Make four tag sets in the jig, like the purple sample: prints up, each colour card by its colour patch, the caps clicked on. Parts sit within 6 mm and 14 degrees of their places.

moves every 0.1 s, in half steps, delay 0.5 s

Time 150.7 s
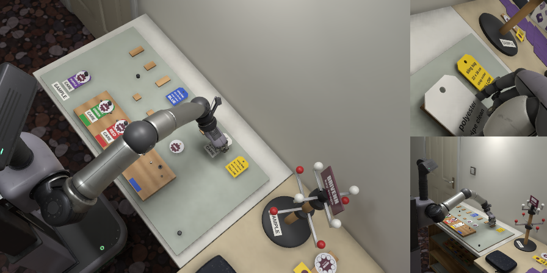C565 R551815386510599505563498422035t513506604i513570605m505537560r492534554e485737356

R366498436e421438482
R366500436e420446483
R367500438
R371500437e441458468
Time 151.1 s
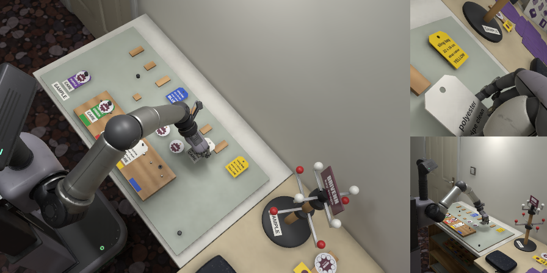C565 R533811378510599505563498422035t513506604i513570605m505537560r492534554e476721352

R375502440e449464465
R391504446e463472466
R410506456e479480473
R436506471e497488479
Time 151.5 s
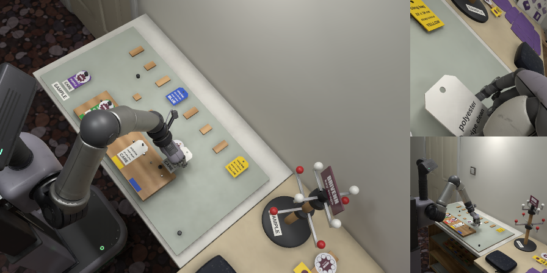C565 R512811368510599505563498422035t513506604i513570605m505537560r492534554e463710349

hold
hold
hold
hold
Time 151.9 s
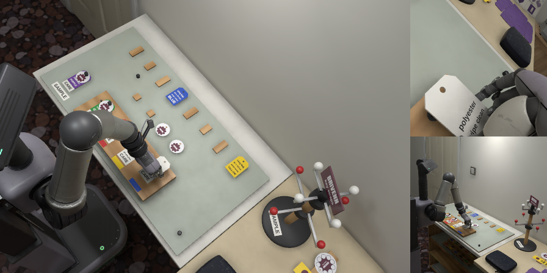C565 R493811359510599505563498422035t513506604i513570605m505537560r492534554e454704345

hold
hold
hold
R499502503
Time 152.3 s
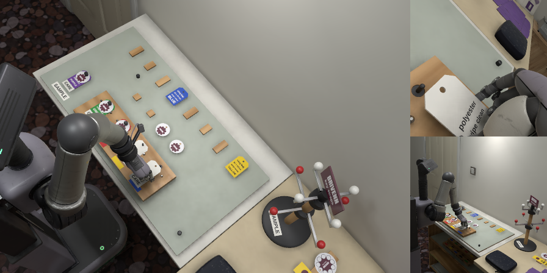C565 R487812356510599505563498422035t513506604i513570605m505537560r492534554e453703342

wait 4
R510504508
R516512516498500501500
R521518520
R520522518497500499500
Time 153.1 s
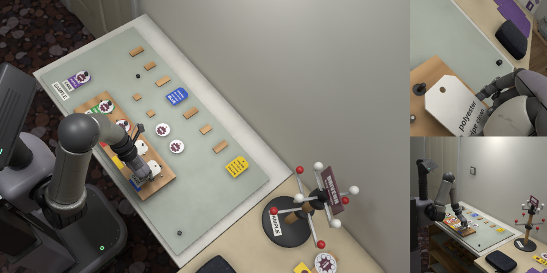C565 R487813356510599505563498422035t513506604i513570605m505537560r492534554e453703343

R514520508
R509516499
R505514497
R502512499
R500512500
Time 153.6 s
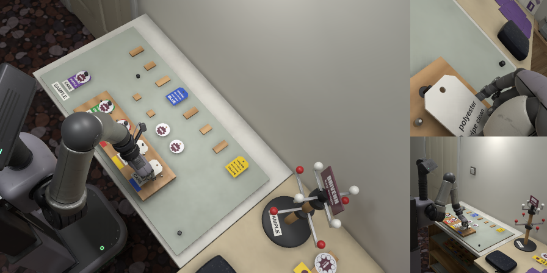C565 R489814358509599504563498422035t513506604i513570605m505537560r492534554e455704345

R498510501
hold
hold
hold
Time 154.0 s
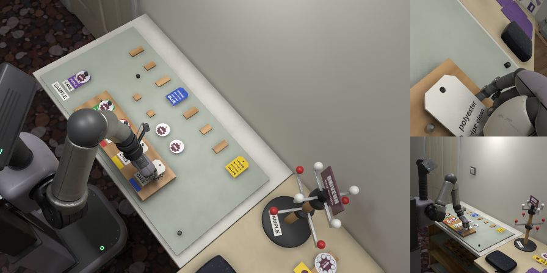C565 R491817359510599503563497422035t513506604i513570605m505537560r492534554e457707348

Rt499502500
R498500501t500501500i500499500
R498498501t500499500i500501500
R498496501t500498500i500502500
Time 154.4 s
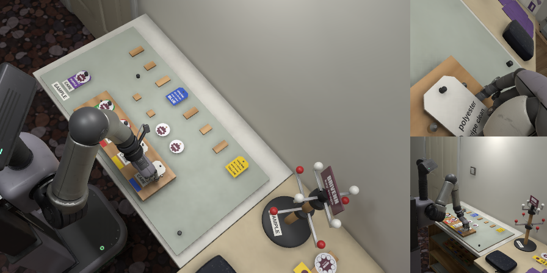C565 R491819359510599504563497422035t513506604i513570605m505537560r492534554e457708349

R498490501t500496500i500504500
R500484500t500495500i500505500
R500474500t500497500i500505500m500500501r500500501
R504466500
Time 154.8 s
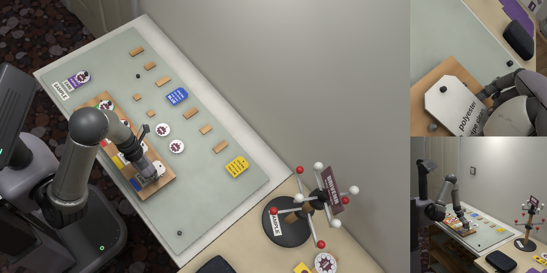C565 R491819359509599504563497422035t513506604i513570605m505537560r492534554e457708349

R528460504m500500502
R559460509r500500501e517490466
R595470515e538504475
R621480519e555518486
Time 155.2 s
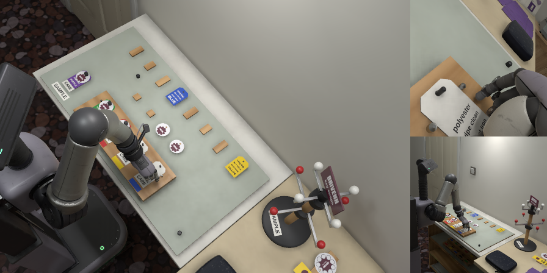C565 R491818359510599503563497422040t513503604i513574605m505537560r492534554e457707348

R638490520500500500500e569528494
R644496519e573536498
R647498519e574544500
R647498519e574550500
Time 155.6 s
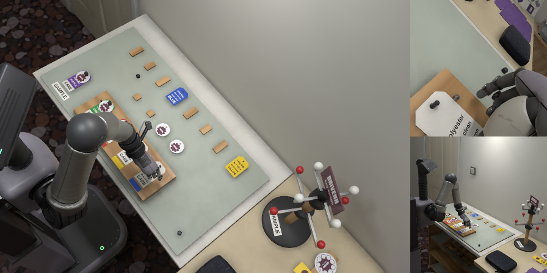C565 R495812359510599504563497422043t513501604i512577605m505536562r492534555e458705343

R647498519e574556500
R647498519502500499500e573564501
R647500519
R645500520
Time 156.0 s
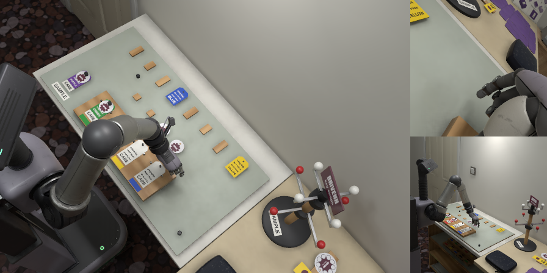C565 R515810362509600504563497422043t513501604i513577605m505537562r492534555e467708341

R641504521
R631510520501500497500
R605522516
R574528511
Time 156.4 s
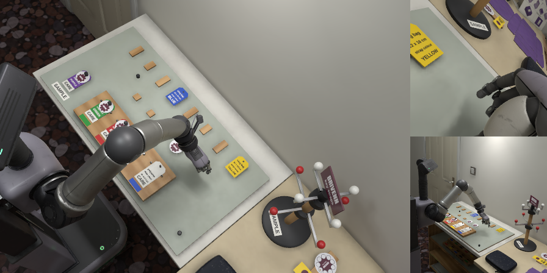C565 R538810365509600504563498422043t513501604i513577605m505537562r492534555e479717341

R542524508
hold
hold
hold
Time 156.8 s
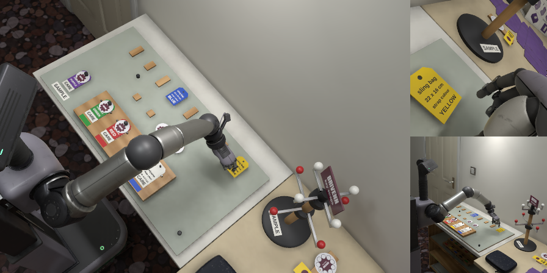C565 R560811368508600504563498422043t513501604i513577605m505537562r492534555e490730342

R498498501502500499500
hold
R497500502
R497512502
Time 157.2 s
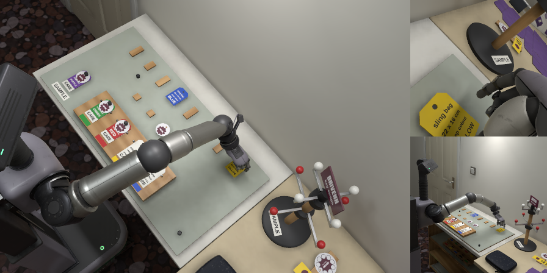C565 R570815370509600504563498422043t513501604i513577605m505537562r492534555e495741344

R498528501
R498540501
R498544501
R497538499
R497530499
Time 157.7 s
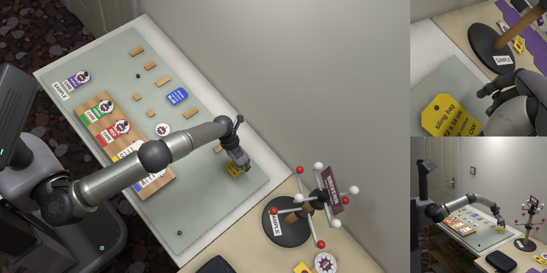C565 R570815370509599505563498422043t513501604i513577605m505537562r492534555e495741344

R497518499
hold
hold
hold
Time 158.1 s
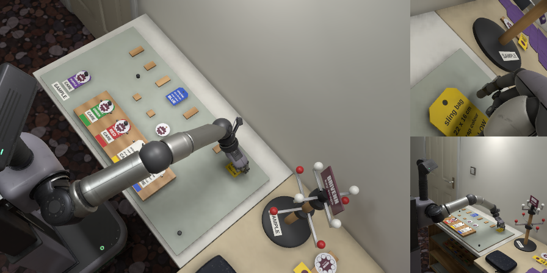C565 R571821370509599505563498422043t513501604i513577605m505537562r492534555e496744345

hold
hold
hold
R496498500
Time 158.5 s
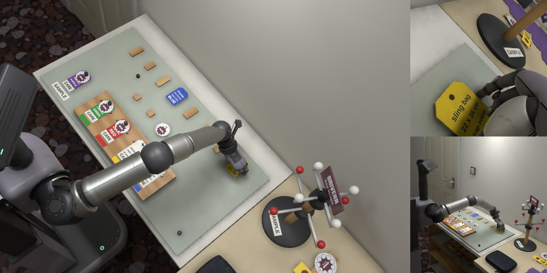C565 R570824370509599505563498422043t513501604i513577605m505537562r492534555e496747345

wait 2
R497498499
hold
Rt499500500
hold
Rt499505500i500495500
hold
Rt500505500i500495500
Rt500505500i500495500
hold
Rt500505500
Rt500502500
Rm500500499r500500499
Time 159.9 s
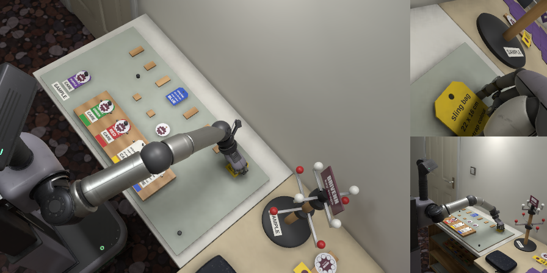C565 R570824370509599505563498422038t512504604i513573605m505537562r492534555e496747345

R498494501m500500498
R498490501t500502500i500497500r500500498
R498480501
R497470499
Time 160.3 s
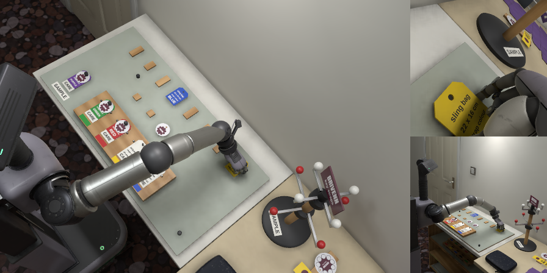C565 R570824370509599505563498422034t512506604i512570605m505537562r492534555e496747345

R488456500e490466499
R476442503
R450438506t500503500
R415446509
R385460511
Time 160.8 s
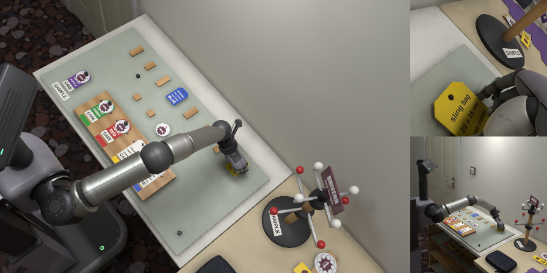C565 R570823370509599505563498422034t512506604i512570605m505537560r492534553e496746345

R365476511
R358488513e433420510
R354494513
R354498513
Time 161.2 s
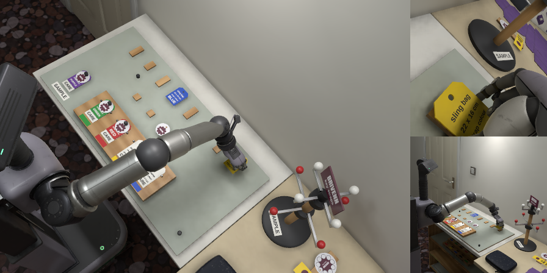C565 R566815370509599505563498422034t512506604i512570605m505537560r492534553e494739344

R354498513
R354500513
R354498513
R354498513e427464518
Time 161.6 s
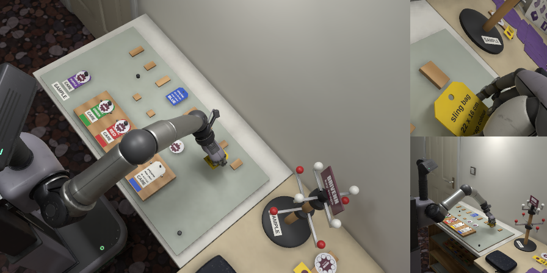C565 R546811372510599505563498422034t512506604i512570605m505537560r492534553e485725344

R354498513e427468518
R354500513e427472518
R354500513e445478510
R358500513e461484505
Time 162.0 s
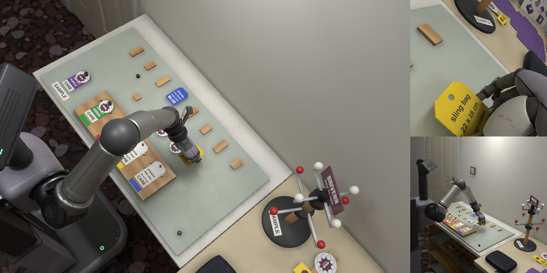C565 R524811374510599505563498422034t512506604i512570605m505537560r492534553e475716347

R363500512e479492501
R379502512e492498502
R401502510
R431502506
